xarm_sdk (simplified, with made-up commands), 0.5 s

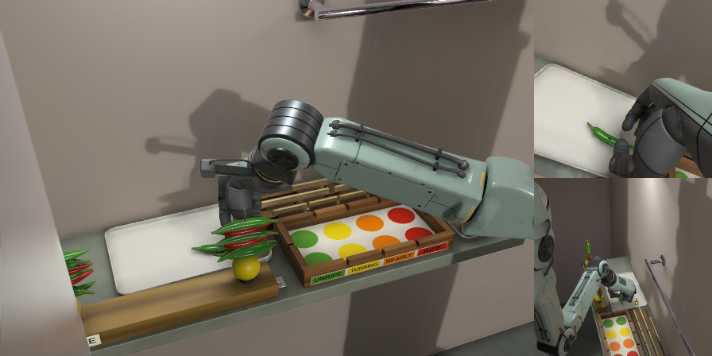R 565 94 723, 7 22 -97, 72 -68 -10, 6, tips 23 39 129, 24 74 130, 8 53 89, -13 48 79. Camera 167 623 1296, 43 -70 -57, -85 -53 1
arm.set_servo_cartesian([565.2, 94.1, 723.5, -174.0, -11.7, 45.5])
arm.set_gripper_position(41)
arm.move_thumb(22.6, 38.9, 129.2)
arm.move_index(23.7, 74.3, 130.4)
arm.move_middle(8.3, 52.7, 89.2)
arm.move_ring(-13.3, 48.4, 79.5)

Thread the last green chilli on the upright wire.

arm.set_servo_cartesian([572.9, 106.1, 696.8, -173.5, -11.8, 45.1])
arm.set_gripper_position(39)
arm.move_thumb(22.5, 38.8, 129.2)
arm.move_index(24.3, 74.5, 130.8)
arm.move_middle(8.3, 52.0, 89.2)
arm.move_ring(-13.3, 48.4, 79.9)
